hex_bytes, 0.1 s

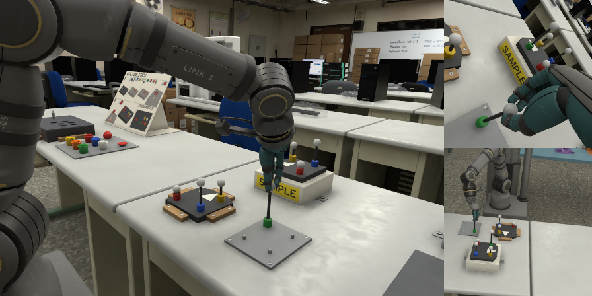R 100 228 549, 0 100 0, 39 0 92, 14, tips 13 25 104, 18 52 105, 3 51 105. Base. Camera 326, 1 28 96, 100 -2 0

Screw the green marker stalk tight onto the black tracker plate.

8027FF7A1800800800FFF800800800800800800800800800800800800
